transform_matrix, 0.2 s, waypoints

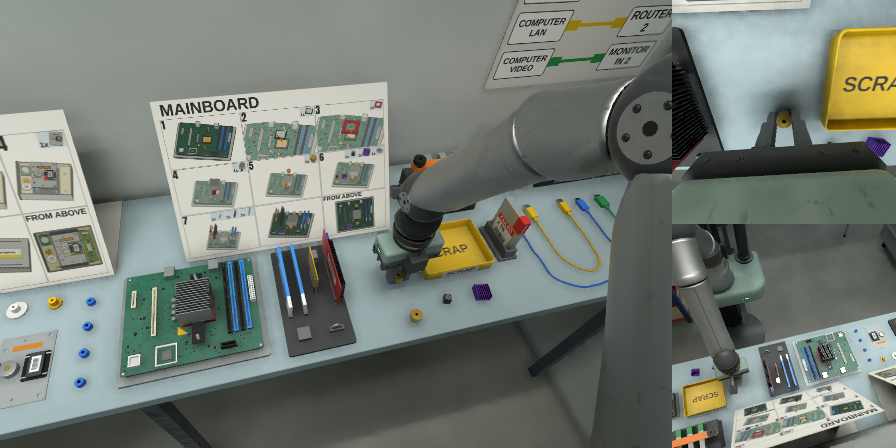R 491 1 15, 0 0 -100, 6 -100 0, 21. Base. Camera 135 258 668, 60 -20 -78, -24 -97 6
matrix: 0.998 0.063 0.001 0.491 0.063 -0.998 0.000 0.001 0.001 0.000 -1.000 0.015; gripper: 0.021
base: 0.000 0.000 0.000

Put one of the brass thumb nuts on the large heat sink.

matrix: 0.998 0.063 0.002 0.491 0.063 -0.998 0.000 0.001 0.002 0.000 -1.000 0.016; gripper: 0.015
